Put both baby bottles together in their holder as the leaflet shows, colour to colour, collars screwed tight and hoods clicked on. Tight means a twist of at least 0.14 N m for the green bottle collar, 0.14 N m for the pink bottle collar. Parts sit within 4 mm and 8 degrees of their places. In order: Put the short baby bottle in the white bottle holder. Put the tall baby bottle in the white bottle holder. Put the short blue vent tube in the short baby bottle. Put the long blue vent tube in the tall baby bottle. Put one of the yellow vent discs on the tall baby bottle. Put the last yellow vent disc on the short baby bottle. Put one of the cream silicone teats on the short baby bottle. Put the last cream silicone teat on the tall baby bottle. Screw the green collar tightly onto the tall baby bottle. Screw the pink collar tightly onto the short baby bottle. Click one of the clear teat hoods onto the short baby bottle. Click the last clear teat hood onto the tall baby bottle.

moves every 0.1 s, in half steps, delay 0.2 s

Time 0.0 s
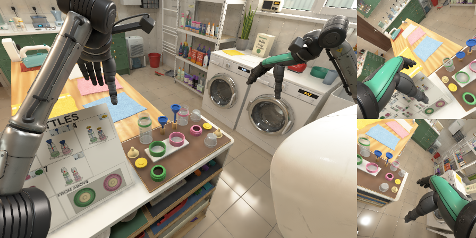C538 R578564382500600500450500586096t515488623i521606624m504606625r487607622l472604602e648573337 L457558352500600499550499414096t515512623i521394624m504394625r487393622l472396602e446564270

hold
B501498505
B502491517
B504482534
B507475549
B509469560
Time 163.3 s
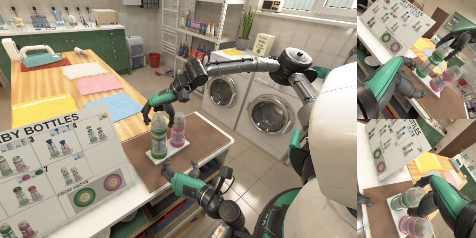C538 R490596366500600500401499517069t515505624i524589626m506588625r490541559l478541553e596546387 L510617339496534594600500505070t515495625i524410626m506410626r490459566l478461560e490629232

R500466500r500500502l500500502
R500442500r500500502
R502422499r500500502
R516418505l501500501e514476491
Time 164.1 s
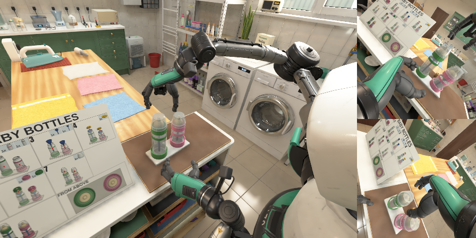C538 R493577367499600501401499517072t515503624i524590626m506590625r490541565l479540559e599541385 L510617339496534594600500505070t515495625i524410626m506410626r490459566l478461560e490629232

R572486524
R543492515499498498500
R519496506
hold
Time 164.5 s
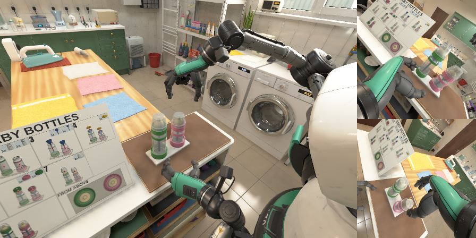C538 R511571373499600500401499517072t515503624i524590626m506590625r490540566l478539560e615546385 L511617339496534594600500504070t515495625i524410626m506410626r490459566l478461560e490629232

hold
hold
hold
hold
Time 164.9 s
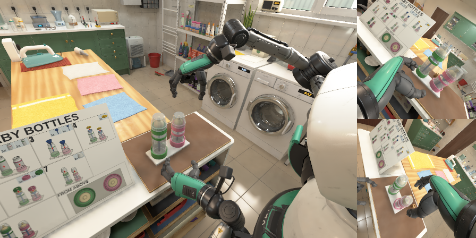C538 R513570374499600500401499516072t515503624i524590626m506590625r490540566l478539560e617547385 L510617339496534594600500505070t515495625i524410626m506410626r490459566l478461560e490629232

hold
hold
hold
R500500500
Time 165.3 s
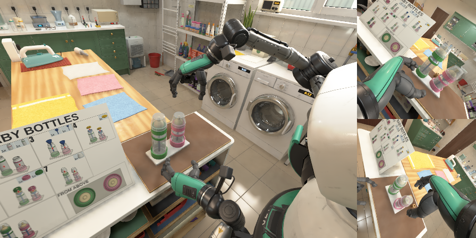C538 R513570374500600500401500516072t515503624i524590626m506590625r490540566l478539560e617547385 L510617339496534594600500505070t515495625i524410626m506410626r490459566l478461560e490629232

hold
hold
hold
hold
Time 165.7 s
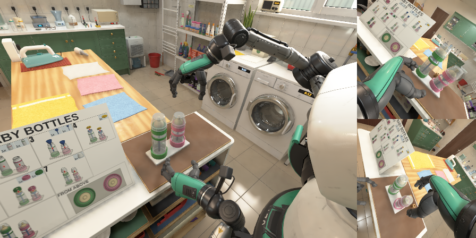C538 R513570374500600500401500516072t515503624i524590626m506590625r490540566l478539560e617547385 L510617339496534594600500505070t515495625i524410626m506410626r490459566l478461560e490629232

done
